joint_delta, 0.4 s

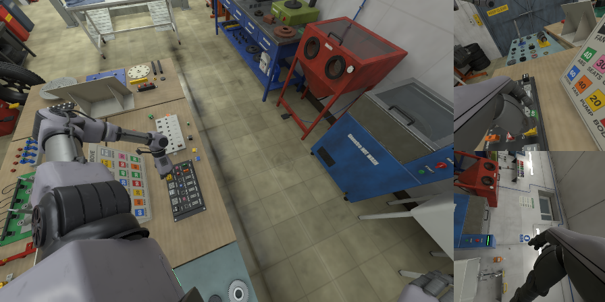R joints -11 52 135 154 46 -163, 509 -378 1270, 72 -62 -30, 67 53 51, 96, tips 15 -12 123, 26 105 124, 5 106 125, -16 106 122, -40 102 103. L joints -51 77 100 107 -60 -99, 104 500 964, -30 10 -95, 8 99 8, 1, tips 14 -35 124, 21 -58 125, 5 -45 63, -12 -43 56, -28 -41 50. Torso joints 667. Base. Camera 201 50 1763, 31 38 -87, 78 -63 0

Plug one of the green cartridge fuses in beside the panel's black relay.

R500494501501499495500t500500500r500500500 L495507497507504495499t502489496i499512496m500500500r500500500l500500500 B495430500
